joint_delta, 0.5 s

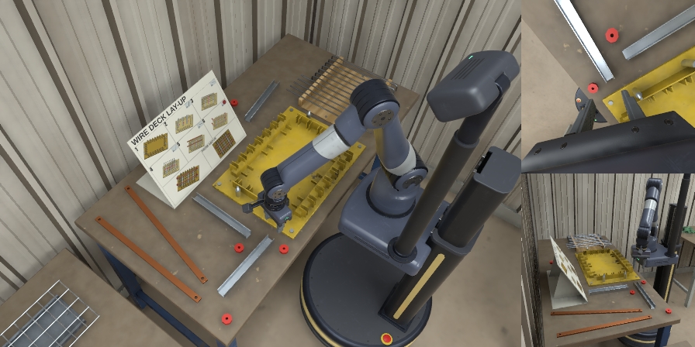R joints -54 32 96 -1 52 -20, 303 332 972, 0 -2 -100, 96 -27 0, 50. Torso joints 551. Base. Camera -86 917 2220, 35 -46 -81, -80 -60 0

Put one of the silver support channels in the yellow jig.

R433668296505529438500 B500500500
